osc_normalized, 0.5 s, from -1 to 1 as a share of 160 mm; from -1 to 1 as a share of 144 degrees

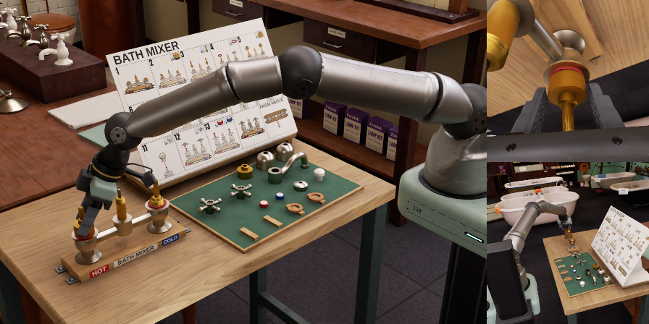R 712 -438 931, 42 -20 -88, 43 90 -1, 47. Base. Camera 1186 677 1680, -56 -69 -47, -77 64 -1

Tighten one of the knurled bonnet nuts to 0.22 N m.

[0.000, 0.003, 0.005, 0.000, 0.000, 0.197, 0.34, 0.000, 0.000, 0.000]
